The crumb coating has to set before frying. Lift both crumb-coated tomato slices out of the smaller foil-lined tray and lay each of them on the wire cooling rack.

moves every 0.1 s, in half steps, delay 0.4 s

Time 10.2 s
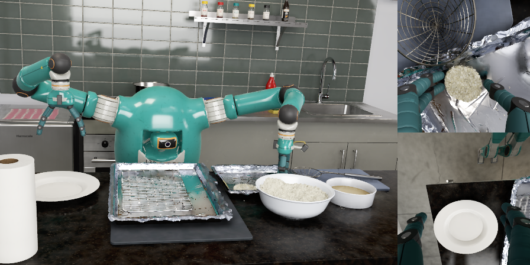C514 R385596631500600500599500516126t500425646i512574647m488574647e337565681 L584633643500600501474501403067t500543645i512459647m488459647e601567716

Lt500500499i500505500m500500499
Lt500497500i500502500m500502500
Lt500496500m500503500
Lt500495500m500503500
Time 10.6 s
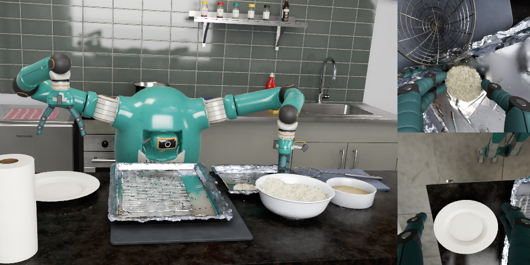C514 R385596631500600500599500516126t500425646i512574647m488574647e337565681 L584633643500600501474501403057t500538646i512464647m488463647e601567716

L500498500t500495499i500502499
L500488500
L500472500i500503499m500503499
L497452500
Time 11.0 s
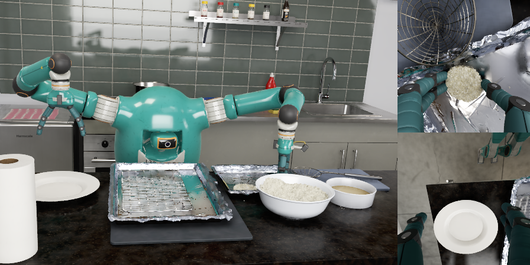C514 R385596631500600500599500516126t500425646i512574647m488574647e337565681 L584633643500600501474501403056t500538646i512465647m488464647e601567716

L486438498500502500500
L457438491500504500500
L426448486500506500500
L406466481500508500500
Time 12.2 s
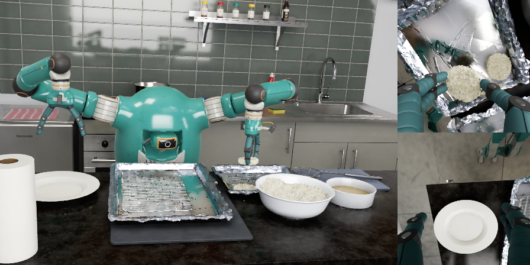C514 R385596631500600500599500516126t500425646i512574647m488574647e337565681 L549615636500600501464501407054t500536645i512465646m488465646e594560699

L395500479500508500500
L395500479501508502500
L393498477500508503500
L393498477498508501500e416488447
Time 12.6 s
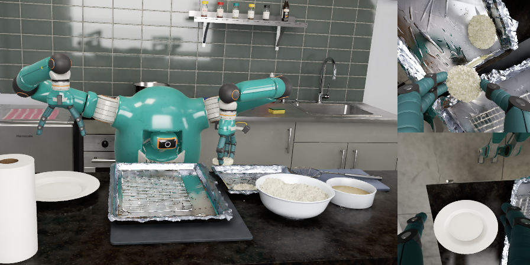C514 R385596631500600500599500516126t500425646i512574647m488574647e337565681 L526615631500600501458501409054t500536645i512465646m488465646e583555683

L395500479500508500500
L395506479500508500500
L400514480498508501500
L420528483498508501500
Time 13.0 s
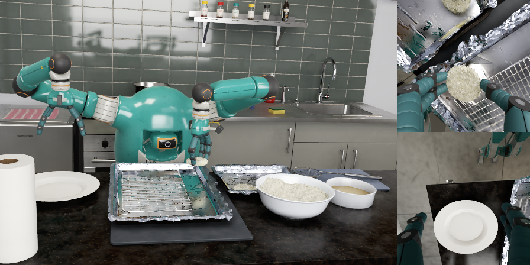C514 R385596631500600500599500516126t500425646i512574647m488574647e337565681 L502615626500600501453501412053t500536645i512465646m488465646e568554668

L442536487498506501500
L468536493
L489528498
L500514500
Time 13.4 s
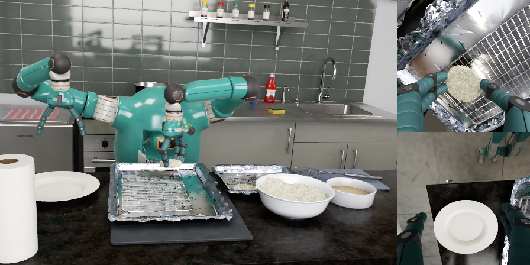C514 R385596631500600500599500516126t500425646i512574647m488574647e337565681 L480618621500600501447501415053t500536645i512465646m488465646e548553658

hold
hold
hold
L500504500
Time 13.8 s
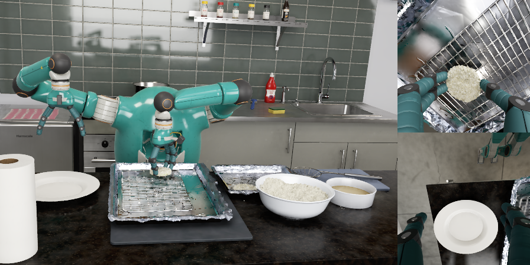C514 R385596631500600500599500516126t500425646i512574647m488574647e337565681 L474625620500600500446500416053t500536645i512465646m488465646e541557654

L500508500
L500510500
L500510500
L500510500
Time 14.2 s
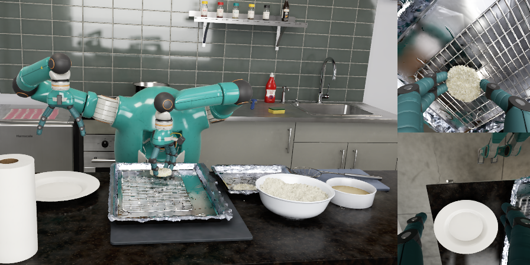C514 R385596631500600500599500516126t500425646i512574647m488574647e337565681 L474625620500600500446500416053t500536645i512465646m488465646e541558654

L500510500
L500510500
L500498500
hold
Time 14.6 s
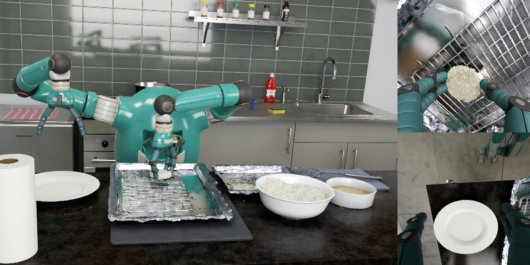C514 R385596631500600500599500516126t500425646i512574647m488574647e337565681 L474627620500600500446500416053t500536645i512465646m488465646e541559654

hold
hold
hold
hold
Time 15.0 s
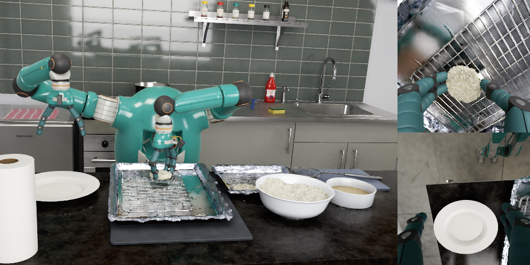C514 R385596631500600500599500516126t500425646i512574647m488574647e337565681 L474627620500600500446500416053t500536645i512466646m488465646e541559654

Lt500498500i500502500m500502500
L502498499t500499500i500501500m500501500
L500496500t500501500i500499500m500499500
L500492500t500503500i500497500m500497500
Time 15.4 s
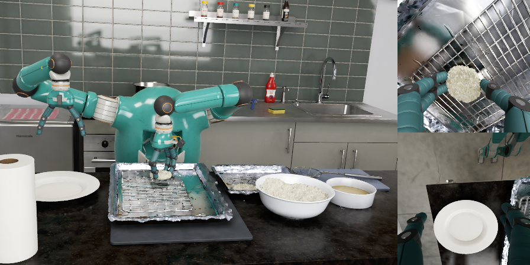C514 R385596631500600500599500516126t500425646i512574647m488574647e337565681 L474627620500600500446500416053t500536645i512466646m488465646e541559654

L500478500t500504500i500496500m500496500
L507462500500502500500t500506500i500494500m500494500
L532452497500506500500t500512500i500487500m500487500
L561452493500510500500
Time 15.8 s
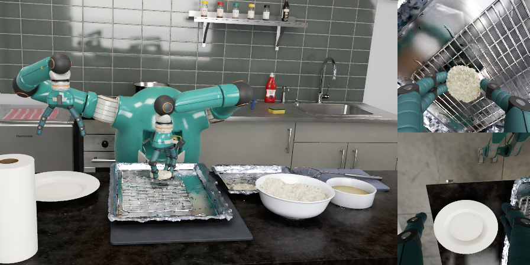C514 R385596631500600500599500516126t500425646i512574647m488574647e337565681 L474627620500600500446500416055t500537645i512465646m488465646e541559654

L586466493502512499500i500492500m500492500
L599482491502514499500t500503500
L604494488500514500500
L604498488500514500500e571506535
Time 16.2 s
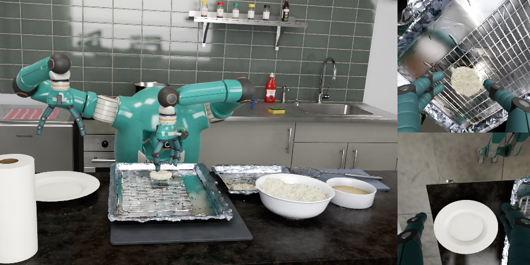C514 R385596631500600500599500516126t500425646i512574647m488574647e337565681 L479618620500600500443500418073t500546645i512456646m488455646e544556656

L605500490500512500500
L604500491502512499500
L604502491502514499500
L604502488500514500500
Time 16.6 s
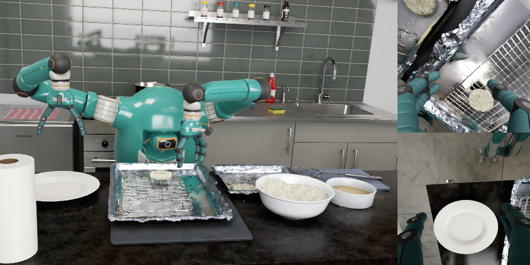C514 R385596631500600500599500516126t500425646i512574647m488574647e337565681 L501615617500600500435500424083t500551645i512451646m488450646e559556662

L604504488500512500500
L601510490500512500500e539508534
L592526492499512498500e535516529
L577540492499512498500e531524523
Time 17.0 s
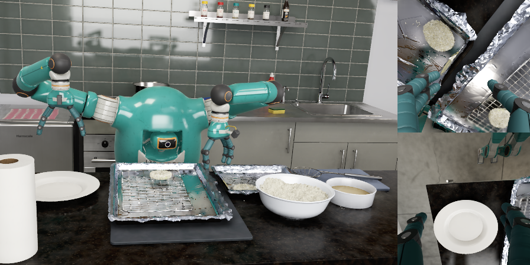C514 R385596631500600500599500516126t500425646i512574647m488574647e337565681 L524615615499600501428500431083t500551645i512451646m488450646e573559670

L545548495502510499500e517520510
L515544497
L500526500
hold
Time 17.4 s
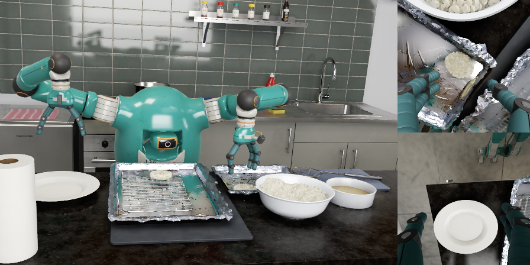C514 R385596631500600500599500516126t500425646i512574647m488574647e337565681 L545619613500600500422500438083t500551645i512451646m488450646e582562677

hold
hold
L497504500
L494508499
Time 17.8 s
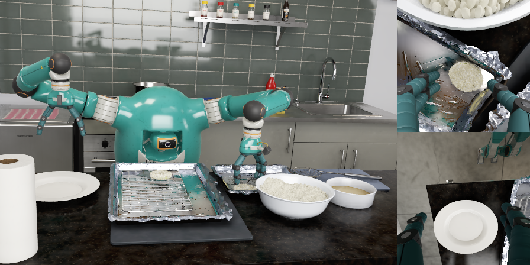C514 R385596631500600500599500516126t500425646i512574647m488574647e337565681 L549626613500600501419501441083t500551645i512451646m488450646e585566678

L494510499
L496508498
L496510498
L496510498
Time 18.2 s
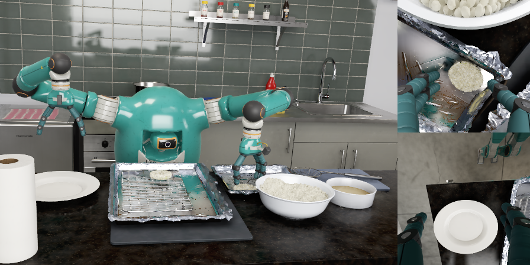C514 R385596631500600500599500516126t500425646i512574647m488574647e337565681 L548627613500600501420501441083t500551645i512451646m488450646e585566678

L497510500
L500510500
L500510500
L500510500
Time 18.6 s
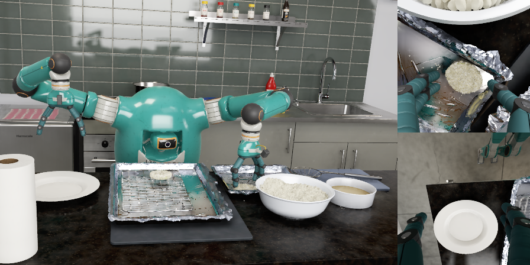C514 R385596631500600500599500516126t500425646i512574647m488574647e337565681 L547629613500600501420501441083t500551645i512451646m488450646e584566677

L500510500
L500510500
L500510500
L500510500
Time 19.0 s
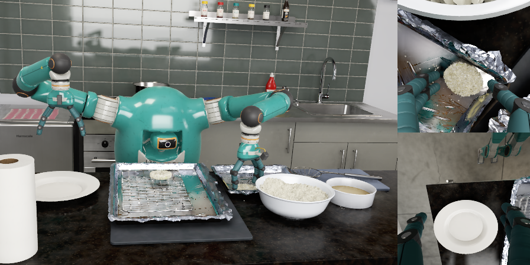C514 R385596631500600500599500516126t500425646i512574647m488574647e337565681 L547631612500600501420501441083t500551645i512451646m488450646e584567677

L500510500
L500510500
L500510500
L500510500
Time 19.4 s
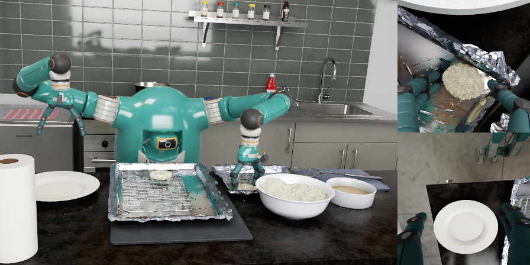C514 R385596631500600500599500516126t500425646i512574647m488574647e337565681 L547633612500600501420501441083t500551645i512451646m488450646e584568677

L500500500
Li500500501m500500501
hold
hold
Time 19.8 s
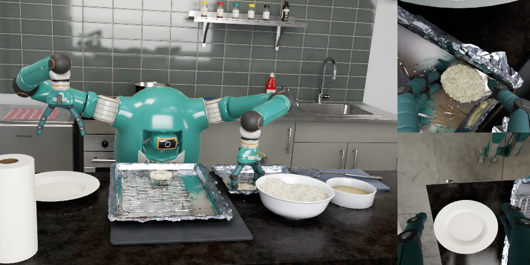C514 R385596631500600500599500516126t500425646i512574647m488574647e337565681 L547635612500600501420501441083t500551645i512450646m488450646e585569677

hold
hold
hold
hold
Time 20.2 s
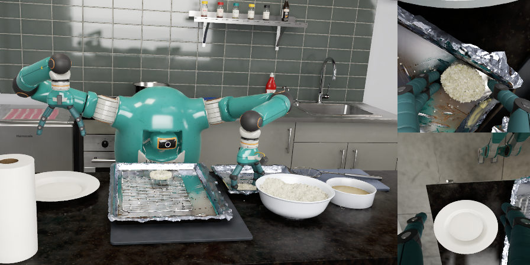C514 R385596631500600500599500516126t500425646i512574647m488574647e337565681 L547635612500600501420501441083t500551645i512450647m488450647e584569677

L500500500t500498500i500502500m500502500
L500498500t500495500i500505500m500504500
Lm500504500
Li500505500m500505500
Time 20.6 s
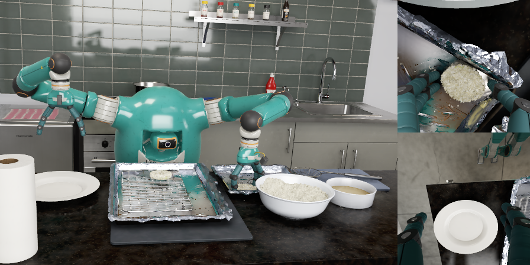C514 R385596631500600500599500516126t500425646i512574647m488574647e337565681 L547635612500600501420501441083t500551645i512450647m488450647e584569677

Li500505500m500505500
Lt500499500i500505500m500505500
Lt500503500i500505500m500505500
Li500505500m500505500
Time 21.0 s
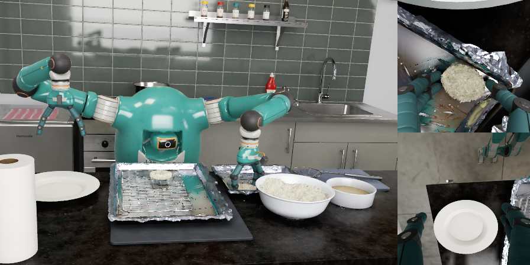C514 R385596631500600500599500516126t500425646i512574647m488574647e337565681 L547634612500600501420501441075t500546645i512454647m488453647e585569677

Li500505500m500505500
Li500505500m500505500
Li500505500m500505500
L500498500i500505500m500505500
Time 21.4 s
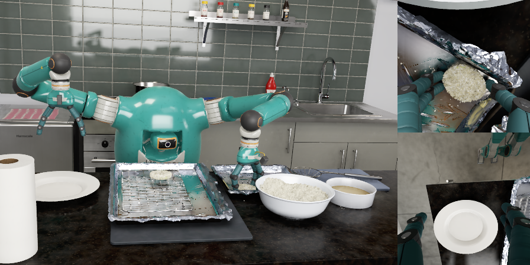C514 R385596631500600500599500516126t500425646i512574647m488574647e337565681 L547634612500600501420501441070t500547645i512460647m488459647e585569677

L500488500i500500499m500505500
L500474500i500499500m500505500
L498454501m500505500
L492438499i500499500m500506500
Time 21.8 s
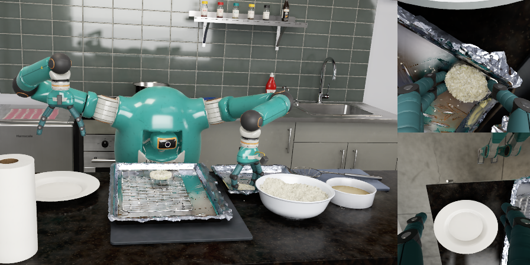C514 R385596631500600500599500516126t500425646i512574647m488574647e337565681 L547634612500600501420501441068t500549645i512464647m488465647e585569677

L463436489m500506500
L433444481m500506500
L411464475500498500500m500506500
L402480471m500506500e435484450
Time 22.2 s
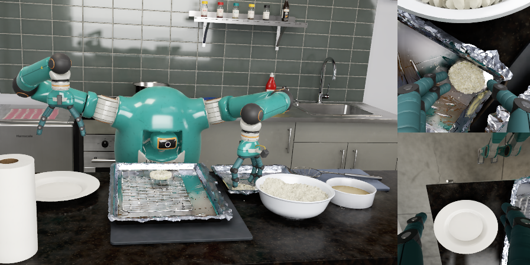C514 R385596631500600500599500516126t500425646i512574647m488574647e337565681 L547627612500600501420500441065t500549645i512464647m488470647e584567677

L398492469500498500500m500506500e427486449
L398498469m500506500
L398500469500498500500m500506500
L398500469m500506500
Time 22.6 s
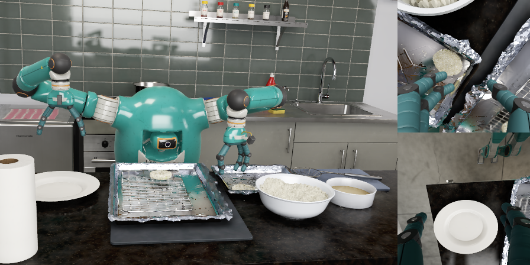C514 R385596631500600500599500516126t500425646i512574647m488574647e337565681 L531617608500600501420500440062t500549645i512463647m488477647e576563671

L396502470498498501500m500506500
L397504472498498501500m500506499
L402510471m500506499
L407522472500498500500m500506500
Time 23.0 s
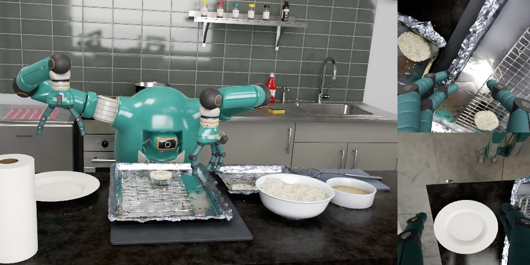C514 R385596631500600500599500516126t500425646i512574647m488574647e337565681 L509616601500600501421501439058t500549645i512463647m488484647e559561659

L432538480
L458548488t500497500i500501500m500499500
L483542493498498501500t500493500i500504500m500501499
L496528498t500495500i500503500m500503500
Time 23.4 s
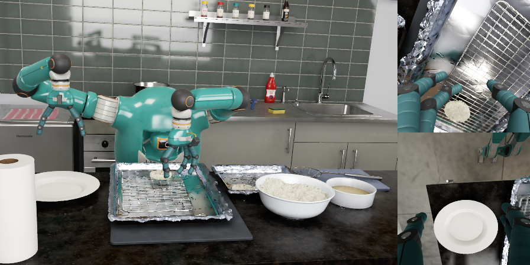C514 R385596631500600500599500516126t500425646i512574647m488574647e337565681 L487618595500600501422501438055t500549645i512463647m488491646e539563651

L500514500t500494500i500505500m500503500
L500504500t500495500i500505500
Lt500495500i500505500
Lt500495500i500505500
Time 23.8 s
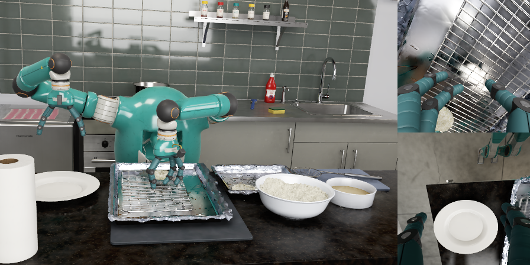C514 R385596631500600500599500516126t500425646i512574647m488574647e337565681 L479627592500600501423501437049t500545645i512465647m488493646e528569648

L500500500t500495500i500505500
Lt500495500i500505500
Lt500495500i500505500
Lt500495500i500505500
